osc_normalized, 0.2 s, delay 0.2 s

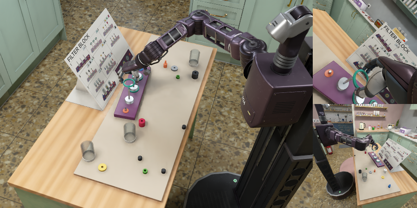R 504 -325 139, 0 -1 -100, 95 -32 1, 49, tips 13 10 105, 20 72 105, 5 73 105, -8 34 53, -18 33 48. Base. Camera 562 749 1168, -11 -67 -74, -99 13 4

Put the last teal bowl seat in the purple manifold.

[0.007, 0.014, -0.005, 0.000, 0.000, 0.000, -0.16, 0.000, 0.000, 0.000, 0.000, 0.000, 0.000, 0.000, 0.000, 0.000, 0.000, 0.000, 0.000, 0.000, 0.000, 0.000, 0.000, 0.000, 0.000]
